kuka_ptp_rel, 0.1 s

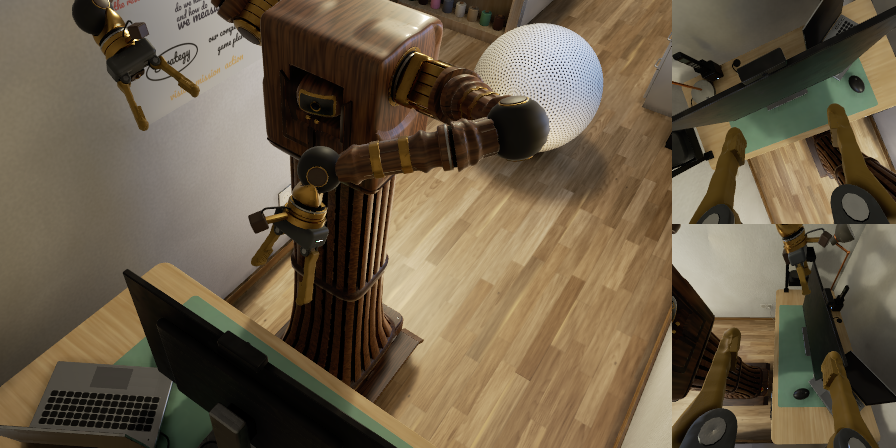R joints 149 47 38 109 -3 -49 119, 430 -119 1412, 2 81 -59, 97 -16 -19, 100. L joints 128 47 53 113 88 58 56, 521 224 1263, 42 -6 -90, -14 -99 0, 100. Torso joints 631. Camera 974 643 2035, -57 -39 -72, -60 80 3

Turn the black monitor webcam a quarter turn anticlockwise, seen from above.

L: PTP_REL {A1 -0.83, A2 -1.17, A3 0.28, A4 -1.95, A5 0.52, A6 -0.40, A7 -0.78}
